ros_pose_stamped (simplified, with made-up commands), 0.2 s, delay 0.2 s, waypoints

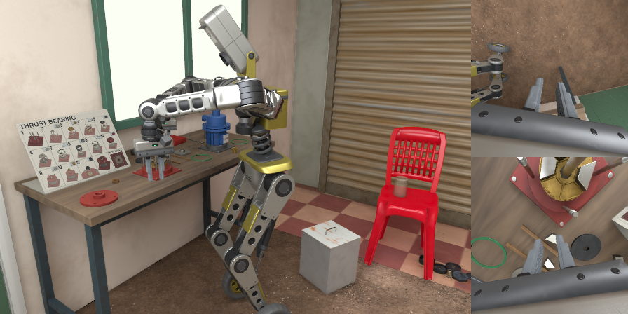R 328 -301 101, 4 2 -100, 100 -7 4, 24. L 500 330 182, 0 0 -100, 100 1 0, 24. Base. Camera 708 1414 591, -38 -87 -31, -92 40 0
right_pose: {position: {x: 0.3278, y: -0.3013, z: 0.1014}, orientation: {x: 0.731, y: 0.683, z: 0.021, w: 0.005}}
right_gripper: {position: 0.0238}
left_pose: {position: {x: 0.5003, y: 0.3297, z: 0.1824}, orientation: {x: -0.704, y: -0.710, z: 0.001, w: 0.002}}
left_gripper: {position: 0.0238}
base: {forward: 0.0000, left: 0.0000, turn_left: 0.000}

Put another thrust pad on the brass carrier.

right_pose: {position: {x: 0.3179, y: -0.3336, z: 0.0895}, orientation: {x: 0.698, y: 0.716, z: 0.016, w: 0.002}}
right_gripper: {position: 0.0297}
left_pose: {position: {x: 0.5004, y: 0.3304, z: 0.1823}, orientation: {x: -0.707, y: -0.708, z: -0.002, w: -0.002}}
base: {forward: 0.0000, left: 0.0000, turn_left: 0.001}
